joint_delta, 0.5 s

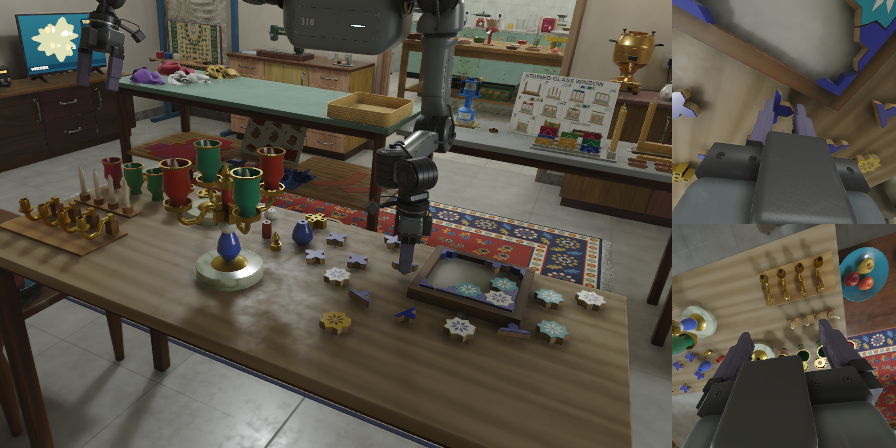R joints 109 92 -102 121 -82 -7 130, 405 -473 358, 31 -3 -95, -19 -98 -3, 94. L joints -4 6 -8 98 64 -96 46, 375 297 41, 1 0 -100, 98 18 1, 29. Torso joints 515. Base. Camera 1406 461 605, -86 -28 -42, -33 94 6

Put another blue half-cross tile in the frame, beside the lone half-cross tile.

R500500500500501499500500 L410556578608504439343496 B500500500
